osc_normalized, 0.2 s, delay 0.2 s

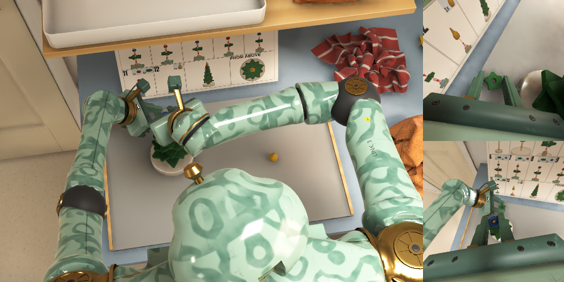R 475 85 251, 59 26 -76, 41 -91 0, 20. L 581 101 29, 18 -62 -76, -96 -27 0, 36. Base. Camera -66 71 1333, 39 -6 -92, -15 -99 0

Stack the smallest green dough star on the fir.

[0.000, 0.000, -0.078, 0.000, 0.000, 0.000, 0.64, 0.000, 0.000, 0.000, 0.000, 0.000, 0.000, 0.39, 0.000, 0.000, 0.000]
